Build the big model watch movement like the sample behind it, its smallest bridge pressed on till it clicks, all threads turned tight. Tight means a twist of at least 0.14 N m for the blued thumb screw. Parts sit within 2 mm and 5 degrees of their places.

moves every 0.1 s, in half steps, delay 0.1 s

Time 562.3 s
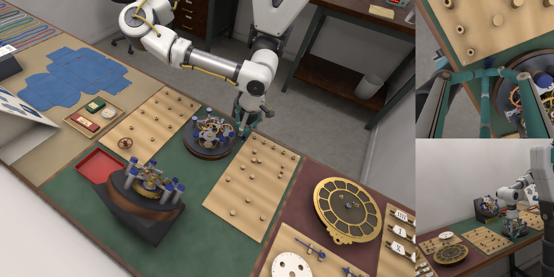C552 R546666390500600499401500488000t500496700i505504700m495504700e461582410

hold
Rt500507497i491494496m509493496
Rt500504499i495496498m506496498
hold
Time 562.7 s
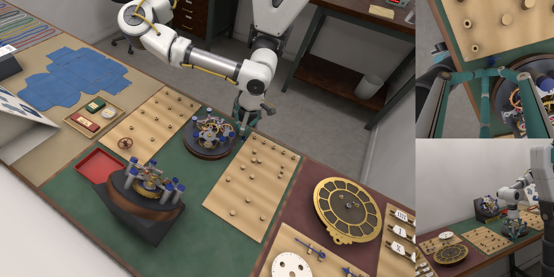C552 R546666391500600499402500480000t500496700i505504700m495504700e460581410

Rt500505498m506496497
R501492502501502502500t500504498i495497498m505496497
R501478504501504502500t500499499i500500499m500499499
R498466507501508502500t500496499i502501499m498501499
R496460511502512499500t500489500i508504500m492504500
R493464513502512499500t500487500i511506500m489506500
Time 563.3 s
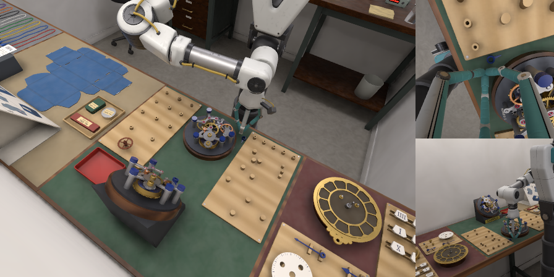C552 R546664391500600500402500482001t500494699i506504699m494504700e460580409

hold
Rt500496500i504502500m496502500
hold
R503496500
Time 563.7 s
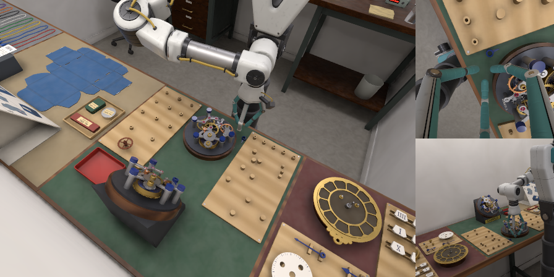C552 R545660393500600500401500487025t500481699i516510699m484510700e458579410

hold
hold
R506492488500496503500t500504500i496498500m504497500
R508488474500492503500
R510484464498488501500t500504500i496497500m504497500
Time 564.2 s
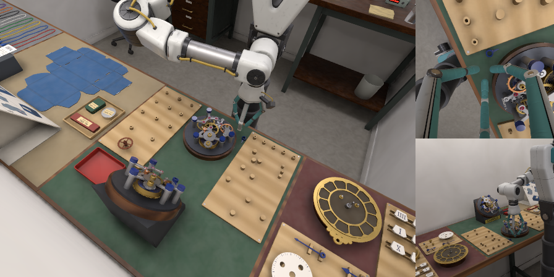C552 R545659392500600500401500486021t500483699i514509699m486508700e458579410

R509486466500490500500t500504500i496497500m505498500
R506490475500492500500t500504500i496497500m505498500
Rt500504500i496498500m505498500
Rt500504500i496498500m504497500
